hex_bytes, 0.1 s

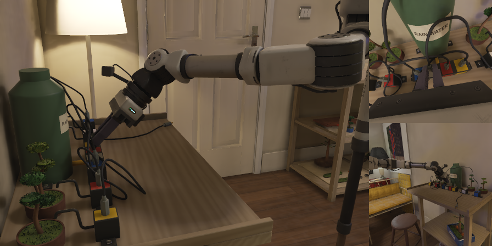R -200 277 729, -67 71 -22, -31 0 95, 12. Base. Camera 361, 0 31 95, 100 0 0

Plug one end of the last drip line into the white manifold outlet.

7D380082D800800800FF8800800800
